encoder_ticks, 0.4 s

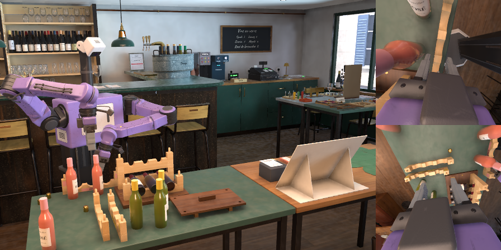R joints 148 42 40 97 98 99 -62, 501 -259 1123, 0 0 -100, -91 40 0, 61. L joints 85 16 77 126 -82 -72 18, 231 -82 889, -14 -31 -94, -91 40 0, 40. Torso joints 760. Base. Camera 1741 -942 1507, -69 69 -22, 71 70 -2
3729,2528,2500,3156,3159,3178,1337,61,3010,2234,2921,3486,1111,1227,2248,40,760,0,0,2048

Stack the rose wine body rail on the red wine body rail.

3729,2528,2500,3156,3159,3178,1337,61,2934,2228,2858,3441,998,1270,2222,40,760,0,0,2048
